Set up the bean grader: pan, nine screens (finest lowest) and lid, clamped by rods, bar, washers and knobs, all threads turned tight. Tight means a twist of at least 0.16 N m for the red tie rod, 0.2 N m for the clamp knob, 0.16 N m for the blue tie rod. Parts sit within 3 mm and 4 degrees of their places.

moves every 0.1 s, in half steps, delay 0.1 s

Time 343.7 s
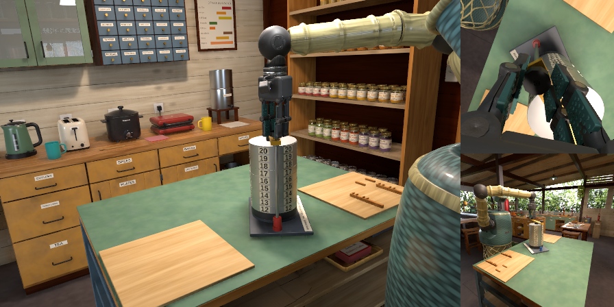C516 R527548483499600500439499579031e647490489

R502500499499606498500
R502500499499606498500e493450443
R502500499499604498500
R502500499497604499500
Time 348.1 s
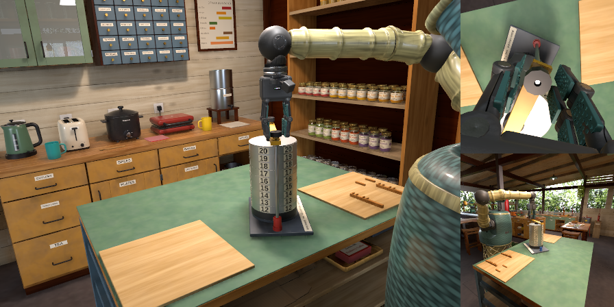C516 R527548483500600500401500484041e645502499

R500502500500406500500
R500502500500442500500
R499500498500480500500
hold
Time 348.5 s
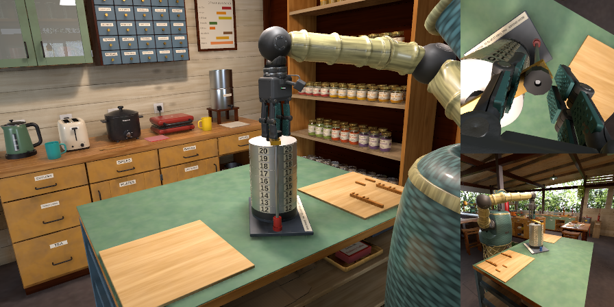C516 R527548483500600500424500435041e644511504

R499500498500500500479
R500500500
hold
hold
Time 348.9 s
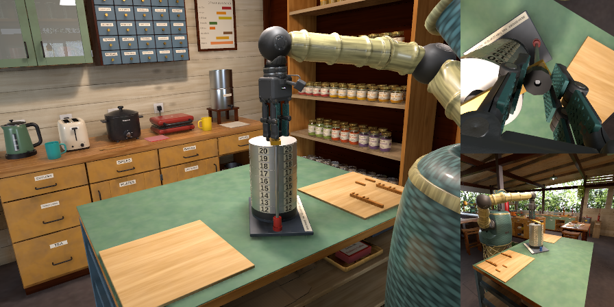C516 R527548483500600500424500435030e643511504

hold
hold
R499498498500544500500e503484490
R499498498500586500500
R499500498500600500500e511456471
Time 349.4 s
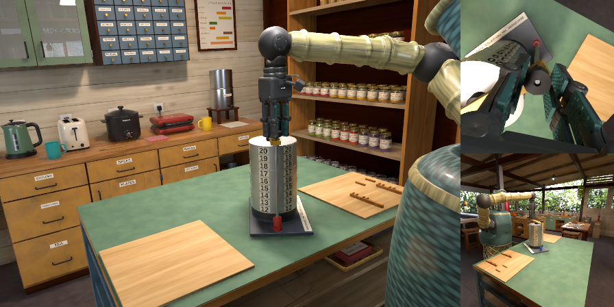C516 R527548483500600500416500445030e644509503

R499500498499602498500
R500500500499602498500e507454466
R500500500500602500500
R500500500500602500500e506452462
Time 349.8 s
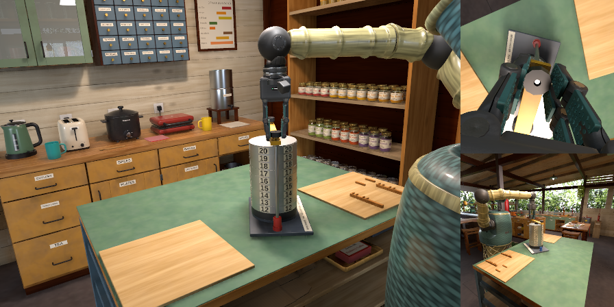C516 R527548483500600500402500519029e646499496

R499500498499600498500
R500500500499600498500e502452457
R500500500499602498500
R500500500499600498500e498452450
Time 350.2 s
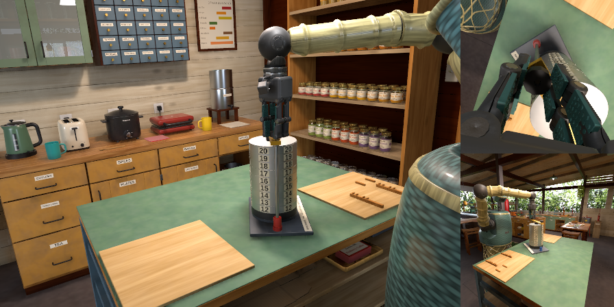C516 R527548483499600500443500582029e647488487

R500500500499600498500
R500500500499602498500e491454444
R502500499499602498500
R502500499499600498500e487454439
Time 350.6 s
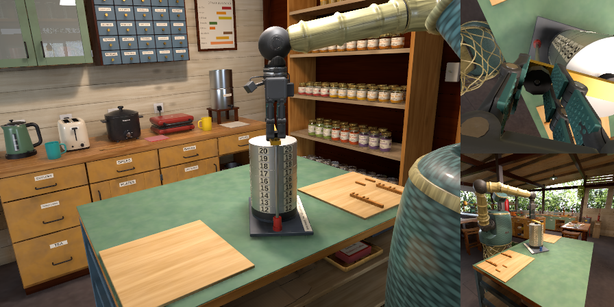C516 R527549483499600500517500599029e646478475

R500500500499600498500
R500500500499600498500e480454431
R500500500500602500500
R502500499500602500500e474460424
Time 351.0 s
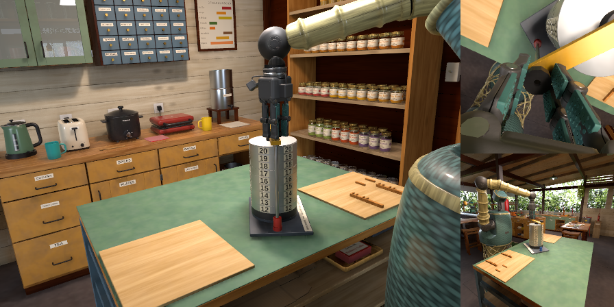C516 R527549483500600500581500559029e643468461

R500500500500602500500
R500500500500602500500
R500500500500600500500e461470418
R500500500500600500500
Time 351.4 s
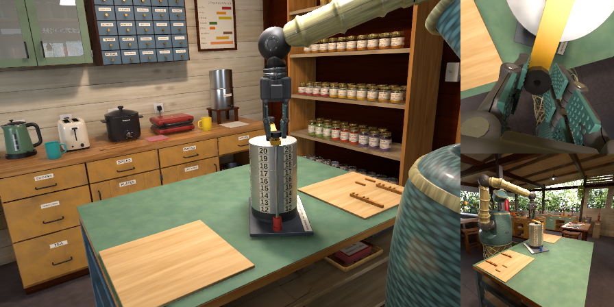C516 R527549483500600500599500485029e636459443

R500500500500600500500e453478413
R500500500501602497500
R500500500501594497512e446488417
R501500502501558497500
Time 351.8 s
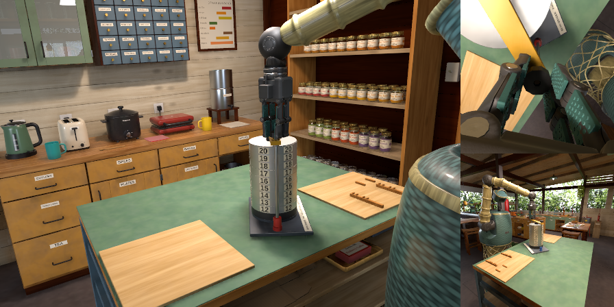C516 R527549483499600500561500421029e626454425

R501500502500520500500
R501500502500502500500
R500500500502492499500
R499500496502456499500
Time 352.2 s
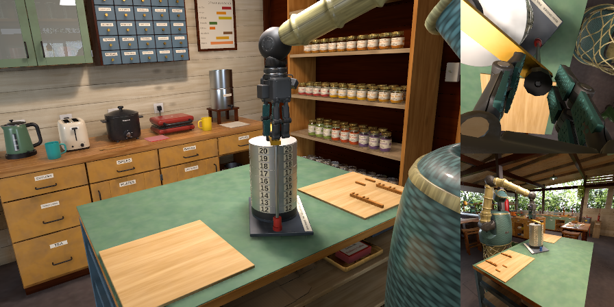C516 R527549483499600500538500407042e622454419

R499500498500418500500
R503500503500402500500e555516591
R501500502500398500500
R499500498499398498500
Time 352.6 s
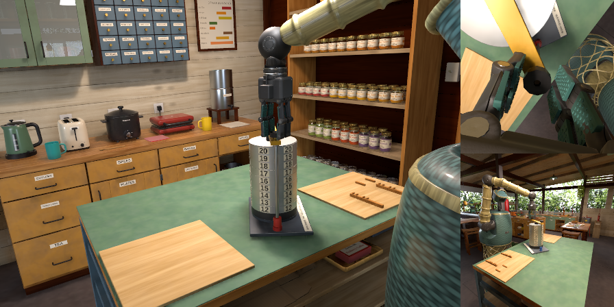C516 R527549483500600500578501438042e629455431

R499500496500400500500e541530589
R499500498500400500500
R501500502500400500500e533540584
R499500498500400500500
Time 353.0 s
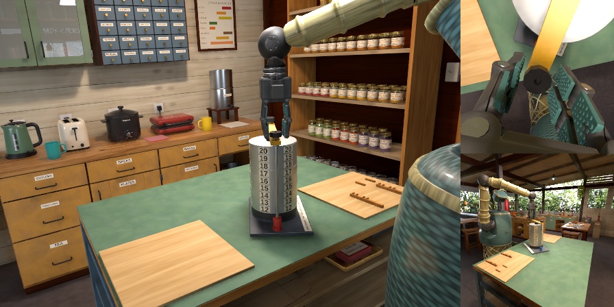C516 R527549483500600500599500511042e639461449

R497500499500400500500
R499500498500400500500e520546576
R500500500500400500500
R501502502500398500500
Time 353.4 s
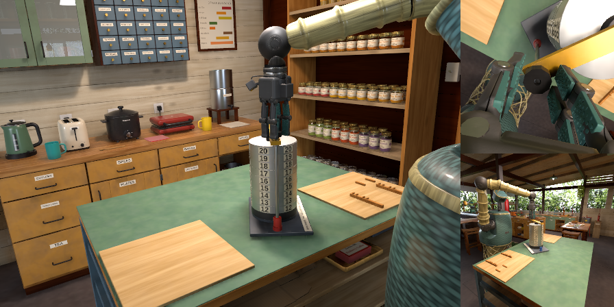C516 R527548482500600501564500577042e644471466

R499502498500398500500e508550565
R499500496499400498500
R500500500500400500500e503552556
R500500500500400500500
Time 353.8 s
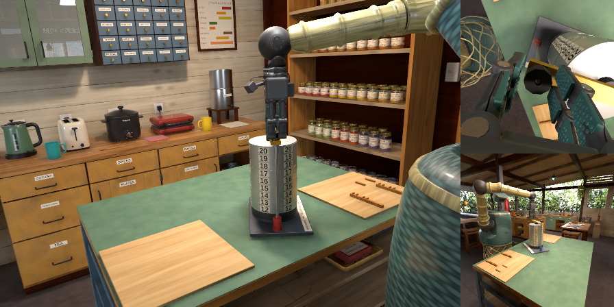C516 R527549483500600500492500600042e646481480

R499500498500400500500e498552549
R499500498500400500500
R500502500500398500500e496550544
R499500498500398500500
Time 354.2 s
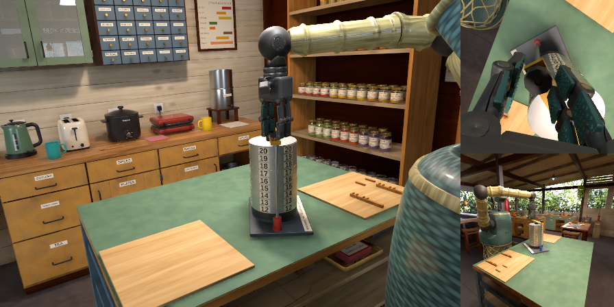C516 R527548483500600500425500566042e647493491

R499500498500400500500e490548539
R499500498500398500500
R500502500500400500500e488548534
R500500500500400500500
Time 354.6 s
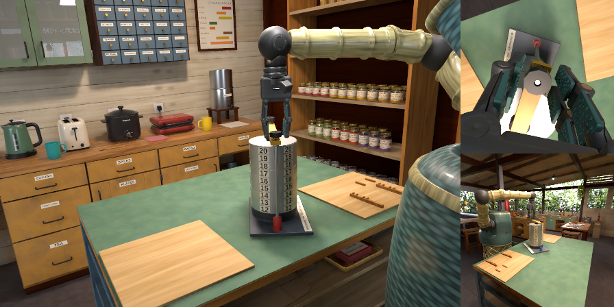C516 R527548483500600500400500494042e645503499

R498500501500406500500e488544527
R499500498500442500500
R499502498500480500500
hold
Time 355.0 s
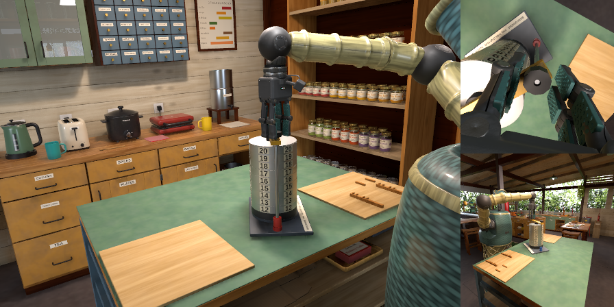C516 R527549483500600500423500436042e643512505

R499500498500502500479
hold
hold
hold
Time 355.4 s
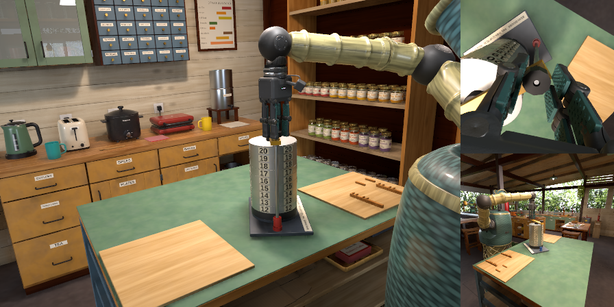C516 R527549483500600500424500435030e643512505

hold
hold
R500500500500542500500e505482490
R500500500499584498500
R499500498499600498500e511456471
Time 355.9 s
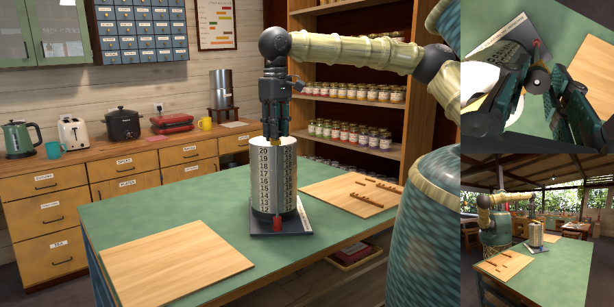C516 R527549483500600500416500446029e644510504

R500500500500602500500
R500500500499602498500e507454466
R500500500499602498500
R500500500499600498500e506452462
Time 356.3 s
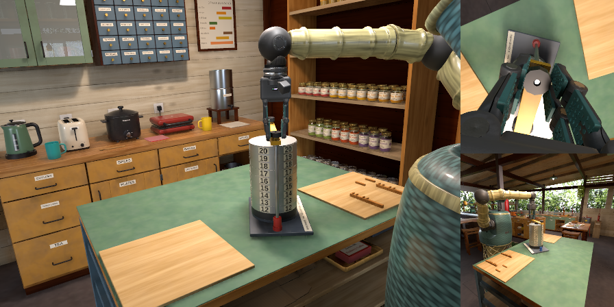C516 R527549483499600500402499519029e646500497

R502500499499600498500e503454461
R500500500499602498500
R499500498499602498500e499450454
R501500497501600497500
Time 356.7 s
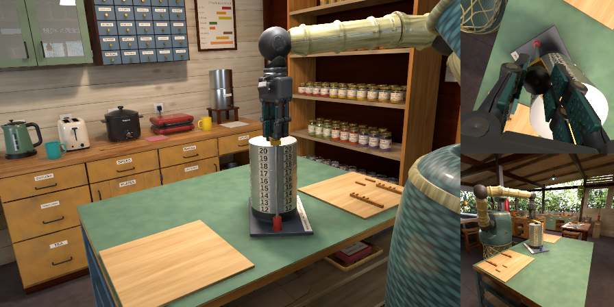C516 R527549483499600500443500582029e647489488

R502500499499600498500e495452449
R502500499499602498500
R500500500499602498500e490452440
R500500500499600498500
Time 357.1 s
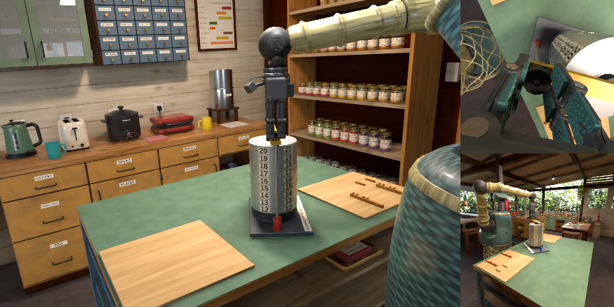C516 R527549483499600500517500599029e646478476

R502500499499602498500e483454434
R500500500499602498500
R500500500500598500500e478458431
R500500500502578499500
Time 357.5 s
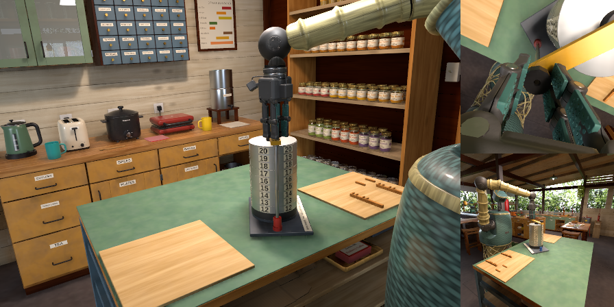C516 R527549483500600499581501559029e643468462

R500500500499556498500
R500500500499548498500
R500500500502546499500e485482463
R500500500502546499500
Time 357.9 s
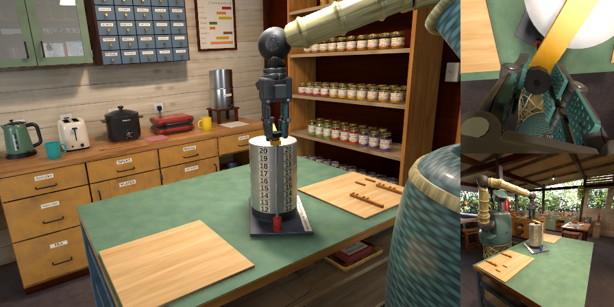C516 R527549483500600499599501513029e639462451

R500500500500546500500
R500500500500534500500
R500500500500522500500
R500500500500494500500
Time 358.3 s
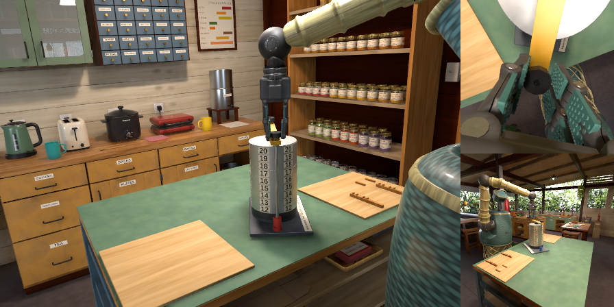C516 R527549483499600500598501483029e636459444

hold
hold
hold
hold
R500500500500504500500
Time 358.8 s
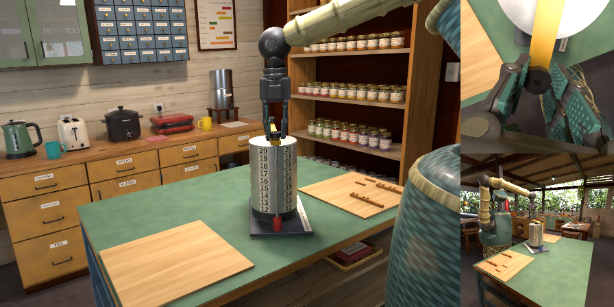C516 R527549483499600500599501484029e636459444

R500500500500508500500
hold
hold
R500500500500504500515
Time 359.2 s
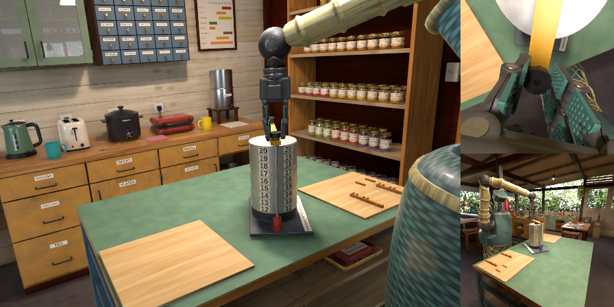C516 R527549483499600500598501482029e636459443

hold
hold
R500500500500500500500
R500496500500500500516
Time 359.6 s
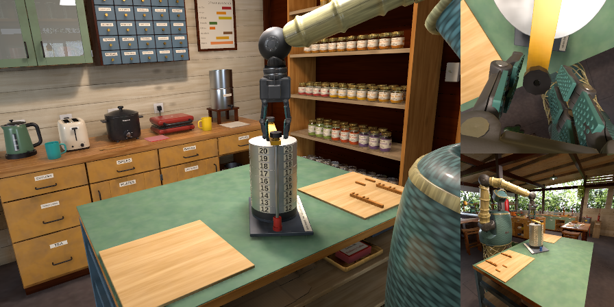C516 R527549483499600500598501481044e636459443

R500480500
R502462499
R510440499500494500500e523496498
R522428497500486500500e545506520
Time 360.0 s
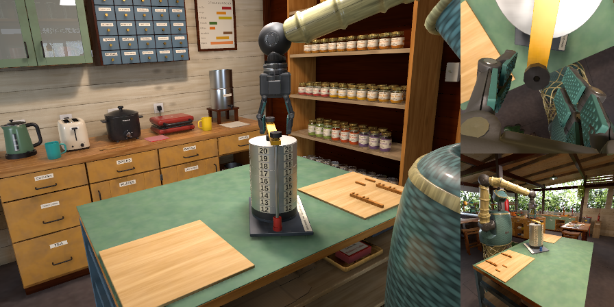C516 R527545483499600500598501481060e637458442

R540434499500476500500e566514538
R553448501500470500500e578524554
R556458497500470500500e578528555
R554464496499472498500e566522537
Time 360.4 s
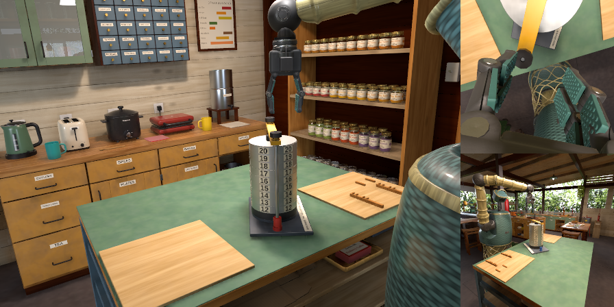C516 R535530482499600500600501497060e650461449

R541470496499476498500
R527480497499482498500
R513492500
hold
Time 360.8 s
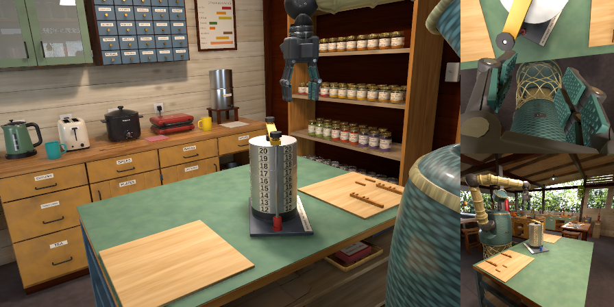C516 R545524482499600500599501515060e661464454

hold
R499500498500500500500
R499498498
hold
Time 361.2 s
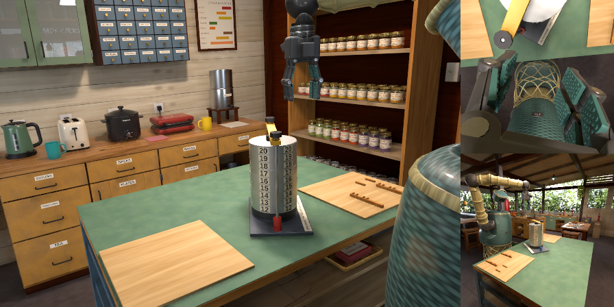C516 R545524482500600500599500515060e662464454

hold
hold
hold
hold
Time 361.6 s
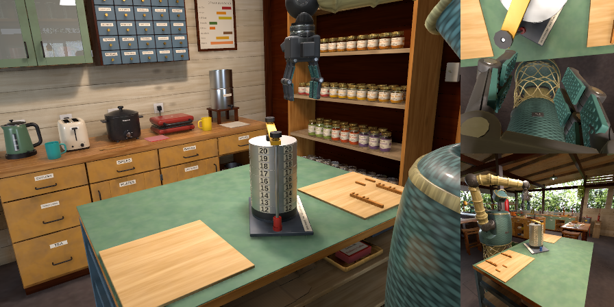C516 R545524482500600500599500515060e662464454

hold
hold
hold
hold
